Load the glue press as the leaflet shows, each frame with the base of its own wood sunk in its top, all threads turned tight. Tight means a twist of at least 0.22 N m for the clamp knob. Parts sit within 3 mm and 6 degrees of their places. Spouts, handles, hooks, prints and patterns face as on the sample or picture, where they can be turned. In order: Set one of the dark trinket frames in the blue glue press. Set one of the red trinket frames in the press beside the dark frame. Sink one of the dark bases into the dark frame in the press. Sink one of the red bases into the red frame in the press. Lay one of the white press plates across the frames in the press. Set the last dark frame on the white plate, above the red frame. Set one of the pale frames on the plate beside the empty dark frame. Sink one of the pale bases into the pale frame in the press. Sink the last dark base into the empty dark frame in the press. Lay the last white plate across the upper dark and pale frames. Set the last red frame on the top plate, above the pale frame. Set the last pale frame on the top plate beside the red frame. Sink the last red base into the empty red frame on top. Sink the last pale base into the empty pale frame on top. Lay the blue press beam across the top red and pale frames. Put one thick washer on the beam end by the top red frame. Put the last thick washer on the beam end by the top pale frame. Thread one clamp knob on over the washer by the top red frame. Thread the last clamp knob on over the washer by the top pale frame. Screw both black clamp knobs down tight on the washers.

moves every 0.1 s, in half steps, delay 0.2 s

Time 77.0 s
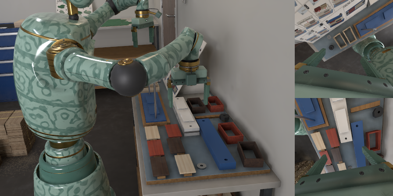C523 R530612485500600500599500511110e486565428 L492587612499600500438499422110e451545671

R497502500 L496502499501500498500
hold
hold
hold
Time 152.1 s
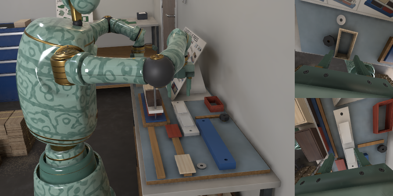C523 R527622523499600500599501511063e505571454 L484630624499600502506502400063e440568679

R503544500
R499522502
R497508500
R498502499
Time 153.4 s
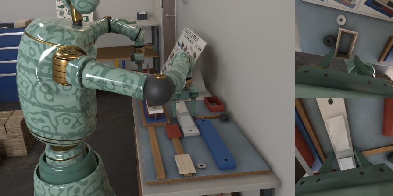C523 R529640523501600500599499511063e504583454 L484630624499600502506502400063e440568679

R498500499
R498498499500500500481
hold
hold
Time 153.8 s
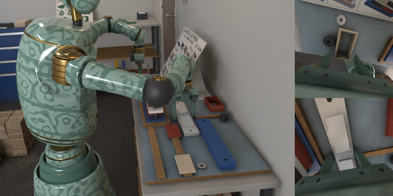C523 R529641523501600500599499511063e504584454 L484630624499600502506502400063e440568679

hold
hold
R500486500
R500466500
R497436500
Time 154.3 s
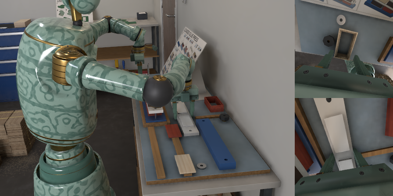C523 R529640523501600500599499511056e504583454 L484630624499600502506502400063e440568679

R497412500
R495396503
R489392507
R479392516
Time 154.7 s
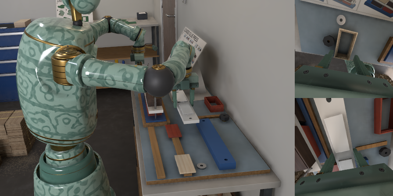C523 R528620523501600500599499511056e505571454 L484630624499600502506502400063e440568679

R466400526502500501500
R449412538
R436426548e500442536
R426442556
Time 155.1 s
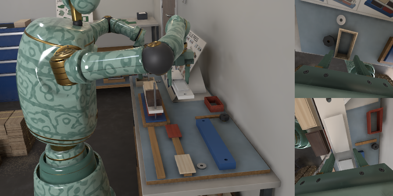C523 R522602528501600500599499510056e504555458 L484630624499600502506502400063e440568679

R421458560
R420466558
R426476554
R450502537
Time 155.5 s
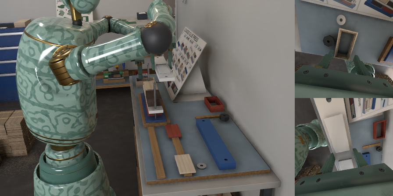C523 R505591541501600500599499510056e504544468 L484630624499600502506502400063e440568679

R474524520
R492524507
R499516502
R500508500
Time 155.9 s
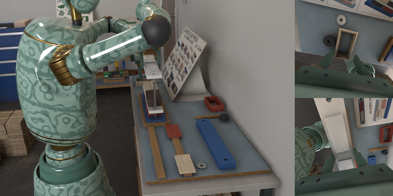C523 R498595546501600500599499511056e505544474 L485630624499600502506502400063e440568679

R498504499
hold
hold
hold
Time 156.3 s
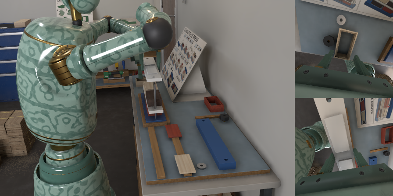C523 R498596546501600500599499511056e505545473 L484630624499600502506502400063e440568679

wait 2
R500504500
R500510500499500502500
R500512500
R500510500
R498510499
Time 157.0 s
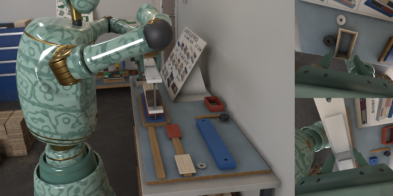C523 R498598546500600499599500511056e506546474 L484630624499600502506502400063e440568679

R498512499
R498510499
R498508499
R498506499
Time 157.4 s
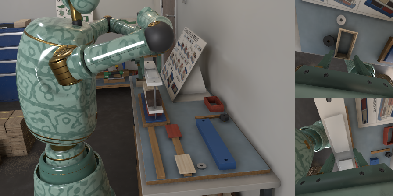C523 R498601546500600500599500511056e506548474 L484630624499600502506502400063e440568679

R500504500
R500502500
R499502502
R497500500
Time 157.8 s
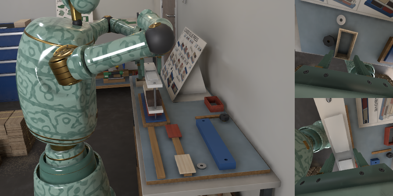C523 R498602546500600500599500511056e507549474 L484630624499600502506502400063e440568679

R498498499
hold
hold
R498514499
R498534499
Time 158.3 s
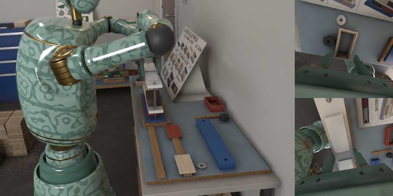C523 R498603546500600500599500511056e507549474 L484630624499600502506502400063e440568679

R500554500498500499500e512546504
R500564500
R498552499
R498528499
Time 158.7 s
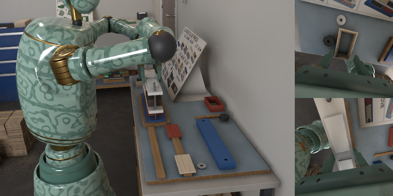C523 R498614546500600499599500511056e509558474 L484630624499600502506502400063e440568679

R498512499
hold
hold
R498500499499500502511
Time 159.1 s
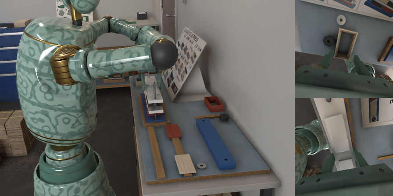C523 R498618546500600500599500511056e509561474 L484630624499600502506502400063e440568679

hold
hold
hold
R500496500
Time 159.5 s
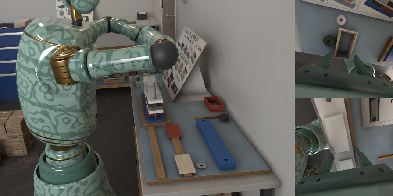C523 R498618546500600499599501511067e509561474 L484630624499600502506502400063e440568679

R500484500
R502470501
R516450500501500498500
R535442498
R565472499
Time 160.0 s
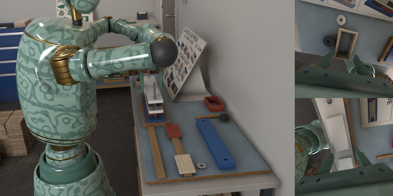C523 R499613546500600499599500511067e508556474 L484630624499600502506502400063e440568679

R591510499500500500460
R602528497500500500460
R605532497501500498467
R603530496e509548520
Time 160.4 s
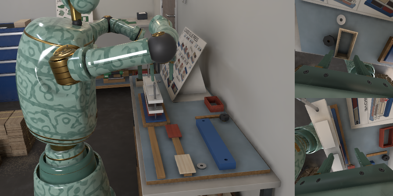C523 R515610546500600499599501510037e509559474 L484630624499600502506502400063e440568679

R603530496
R605532497
R602532497
R592538497
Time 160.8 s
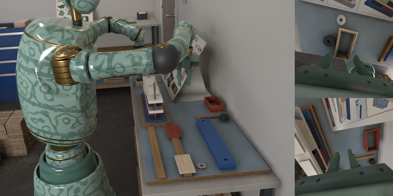C523 R538616546499600500599501511020e510568480 L484630624499600502506502400063e440568679

R579546497
R548546498
R517540498
R503526500
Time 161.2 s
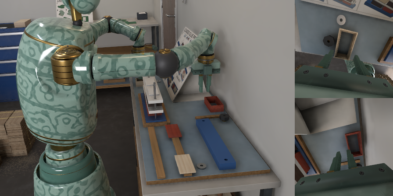C523 R557625545499600500599501510019e510575490 L485630624499600502506502400063e440568679

R500510500
hold
hold
R500510500
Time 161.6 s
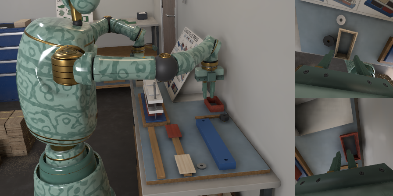C523 R558630545500600500599500511019e510577490 L484630624499600502506502400063e440568679

R502524501
R500532503
R499532502
R500522500
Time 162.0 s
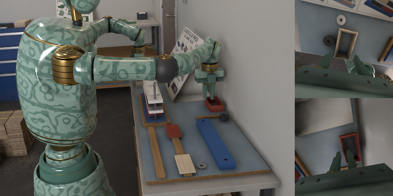C523 R558634546500600500599500511019e510579491 L484630624499600502506502400063e440568679

R500510500
hold
R498500499
R498500499498500499481
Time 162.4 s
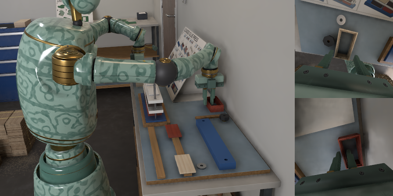C523 R558637546500600500599500511019e510581491 L484630624499600502506502400063e440568679

hold
hold
hold
R498496499
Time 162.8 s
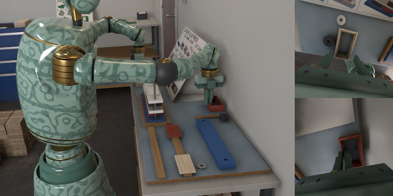C523 R558638546501600499599499511006e510581491 L484630624499600502506502400063e440568679

R498484499
R500466500
R499438502
R497412500
R497398500
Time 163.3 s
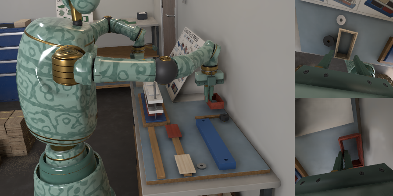C523 R558630546501600499599499511006e510577491 L484630624499600502506502400063e440568679

R497390500502500501500
R497390500
R497390500
R490390502
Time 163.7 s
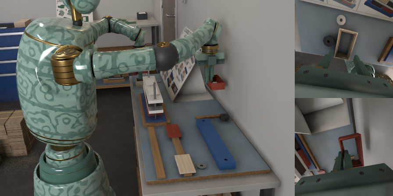C523 R558604546500600500599500511006e510564492 L484630624499600502506502400063e440568679

R478396505
R454408509
R429428515
R411460518
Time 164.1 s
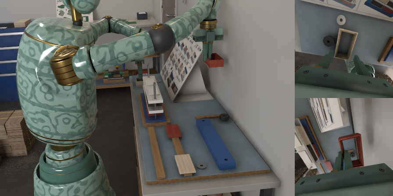C523 R552584547501600500599499511006e507550493 L484630624499600502506502400063e440568679

R398488521
R393506522
R390512522
R390514522
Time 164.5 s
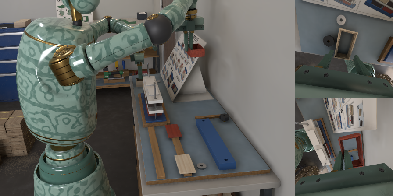C523 R528580552502600499599499510006e505543485 L484630624499600501506501400063e440568679

R392516523
R394522523
R398530521
R408550518
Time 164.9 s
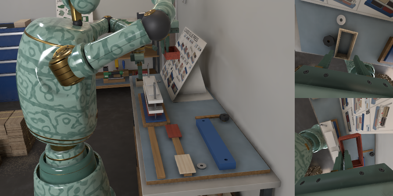C523 R508583556501600499599499510006e504540484 L484630624499600501506502400063e440568679

R423570515
R450582511
R472580506
R487562503
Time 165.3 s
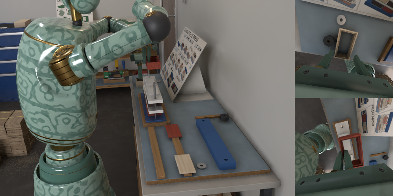C523 R492597559501600499599499510006e506544487 L484630624499600501506502400063e440568679

R494538501
R498518499
R500508500
hold
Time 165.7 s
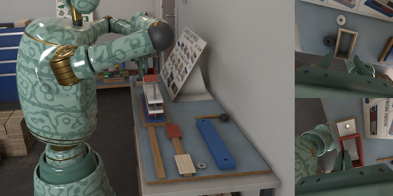C523 R490607559500600500599500511006e508551488 L484630624499600502506502400063e440568679

hold
R498498499
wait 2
R500508500
R500516500497500500500
R500518500
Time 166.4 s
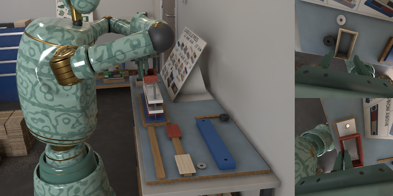C523 R490607559500600500599500511006e508551488 L484630624499600502506502400063e440568679

R500514500
R498508499
hold
R498500499
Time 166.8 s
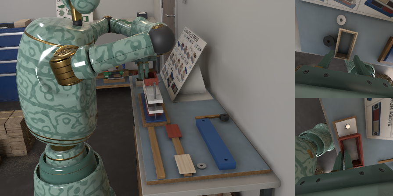C523 R490611559500600499599500511006e508553489 L484630624499600502506502400063e440568679

hold
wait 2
R500498500500500500511 L500510500
L499522502
R498500499 L499528502
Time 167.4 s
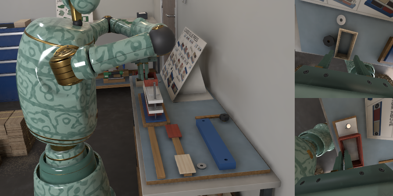C523 R490611559500600499599500511017e508553489 L485631624499600502506502400063e440569679

R498500499 L497528500
L498520499
R500496500 L500510500
R500484500
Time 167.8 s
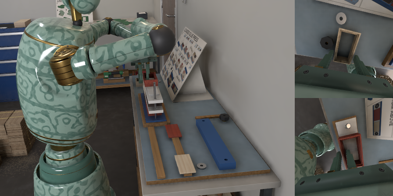C523 R490611559500600499599500511017e508553489 L484637624499600502506502400063e440571679

R498468499 L498500499498500499484
R501442493e493470487 L498498499
R505422481503500500500e487456474
R515430453e487460446
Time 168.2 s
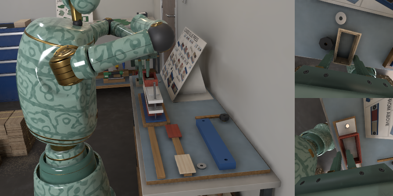C523 R491604558500600499599500511017e507549488 L484637624500600501506501400055e440571680

R526448426500500500540
R533472408500500500540
R535494402500500500538 L498496499
R537504399 L498484499502502501500
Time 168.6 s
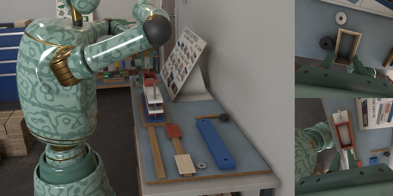C523 R496593544501600500599499511053e504543472 L484637624500600501506501400055e439571680

R539506398 L498466499502506501500
R537506396 L500438500500516500500
R536508398 L499412502500526500500
R536512398 L497396500502532501500
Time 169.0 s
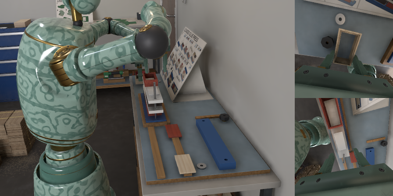C523 R505593522501600501599499511060e499548450 L484629624500600501500501400055e439569680

R536522401e461544427 L498392496502534501500
R534542410 L503390484502534501500
R528564420 L504396473502536501500
R522586441 L508416458502536501500
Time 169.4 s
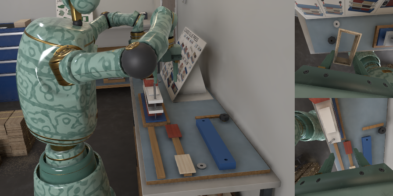C523 R513598502500600501599500511060e490557433 L485606622500600501476501403055e440560679

R514600463 L511438445499534502500
R507604482 L514458429499534502500
R501598493498500499500 L514474416500536500500
R498578499 L517486403500536500500
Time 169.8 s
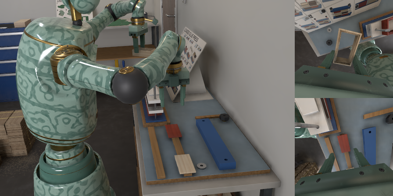C523 R517619493500600500599500511060e486571427 L487591610499600501451501413055e452550672

R497556500 L518494394498534499500
R500534500 L519498390498534499500
R500516500 L519498390498534499500
R500508500 L518498389497534500500
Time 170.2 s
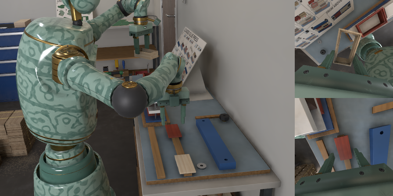C523 R517633492500600500599500511060e485578427 L491589587500600502429501429055e471543655

L519498387497532500500
R497500500 L521498388498532499500
R497500500 L521500391498534499500
L517502406497534497500
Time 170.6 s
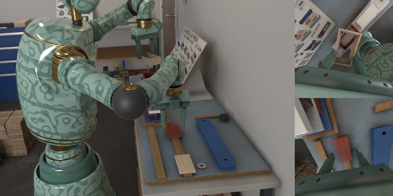C523 R517634492500600500599500511060e485579427 L496589560499600502412500453055e485541633

L513508423497534497500e531530427
L512518438498530499500e526538439
L511532448497524500500e520538449
L508554458498522499500e519552464
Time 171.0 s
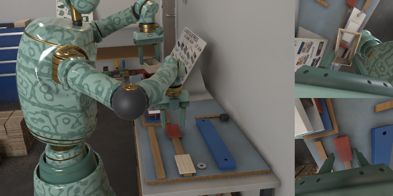C523 R517634493500600500599500511060e485579427 L499591545500600501404500473055e492546615

L505570471498522499500
L504562485498518499500
L503540497
L500520500500502500500
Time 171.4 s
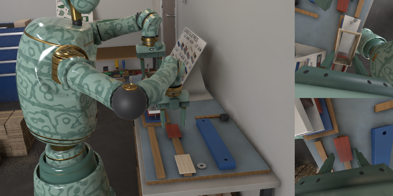C523 R517634492500600500599500511060e485579427 L500604538500600501401500489055e495558609

hold
L497502500
hold
hold
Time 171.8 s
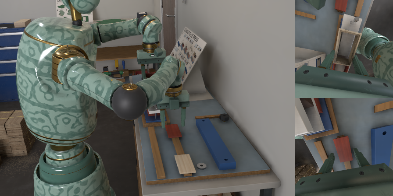C523 R517634492500600500599500511060e485579427 L500607538500600501401500490055e496560609

L500498500
L500500500
L497506500
L496514499500500497500
L497516500
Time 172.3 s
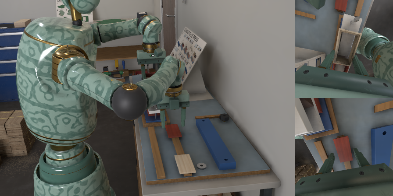C523 R517634492500600500599500511060e485579427 L500608538500600501401500489055e496561609

L499512502500500500500
L500506500
L500506500
hold
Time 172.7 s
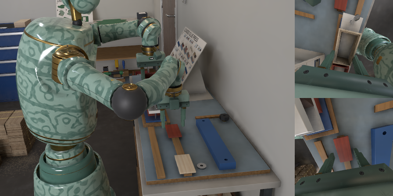C523 R517634492500600500599500511060e485579427 L500610538501600500401501489055e496563610

hold
R500514500 L499498502500500500511
R499526502499500502500
R499522502
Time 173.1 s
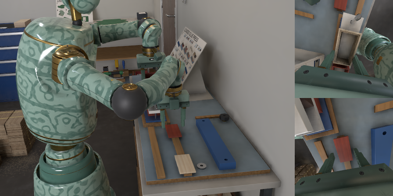C523 R517634493501600500599499511060e485579427 L500611537500600500401500489057e496563610

R500512500
hold
R500500500500500500480 L498498499
L498486499
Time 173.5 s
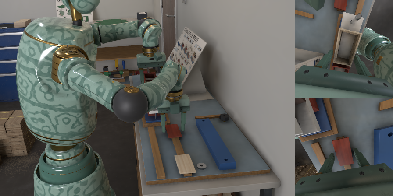C523 R517639493500600500599501511060e485581427 L500611538500600500401500489066e496563610

L499468502501498498500
L498444512501492498500
L500430523502484501500e489446517
L502444535502480501500
